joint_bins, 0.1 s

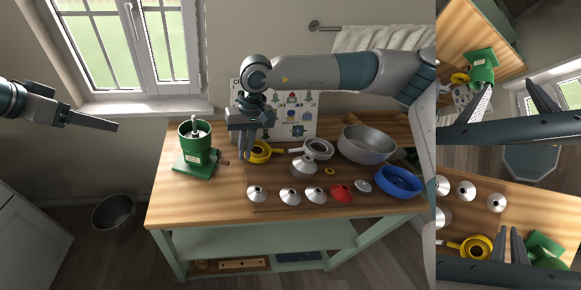R joints 104 36 -97 114 -79 86 -103, 536 -144 171, 0 0 -100, 0 100 0, 10. L joints 121 70 -102 132 84 -58 37, 568 254 306, 60 -37 -71, 52 85 0, 80. Torso joints 697. Base. Camera 138 -9 579, 74 -9 -67, -12 -99 0

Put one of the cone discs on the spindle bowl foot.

125 132 126 133 124 126 130 61 128 128 128 128 128 128 128 159 128 128 128 128
